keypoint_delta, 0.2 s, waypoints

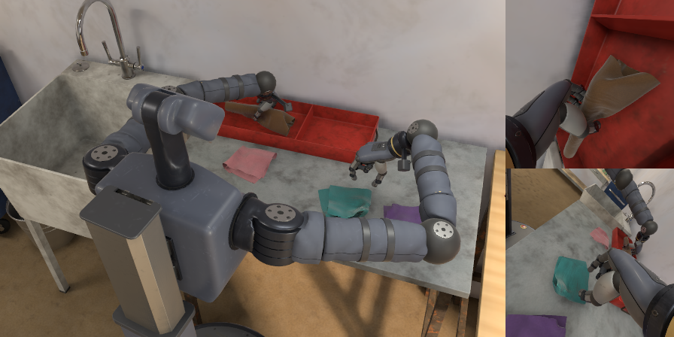R 247 1024 1032, -10 99 4, -92 -10 39, 26, tips 15 18 125, 15 75 126, 7 43 74, -10 40 66, -21 39 59. L -38 1111 1463, -45 89 12, -55 -17 -82, 42, tips 15 -18 124, 21 -75 125, 4 -75 125, -13 -76 122, -27 -77 109. Base. Camera 1141, -4 68 73, 100 6 0

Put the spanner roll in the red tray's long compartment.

R500500500504501499496500502t500500500i500500500m500500500r500500500l500500500 L499500500499500495507501506t500503500i500497500m500497500r500497500l500497500 B500500500
